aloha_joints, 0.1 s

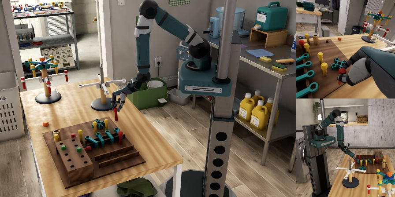R joints -17 46 135 -48 44, 488 168 123, 14 48 -87, 96 -28 0, 8, tips 15 30 125, 15 63 126, 7 44 64. Torso joints 778. Base. Camera 62 1657 978, 14 -88 -46, -99 -16 0
[-0.300, 0.802, 2.362, -0.829, 0.767, 0.09, 0.015, 0.030, 0.125, 0.015, 0.063, 0.126, 0.007, 0.044, 0.064, 0.778, 0.000, 0.000, 0.000]

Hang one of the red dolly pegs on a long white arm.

[-0.172, 0.705, 2.436, -0.806, 0.763, 0.00, 0.016, 0.039, 0.122, 0.016, 0.054, 0.124, 0.007, 0.045, 0.062, 0.778, 0.000, 0.000, 0.000]
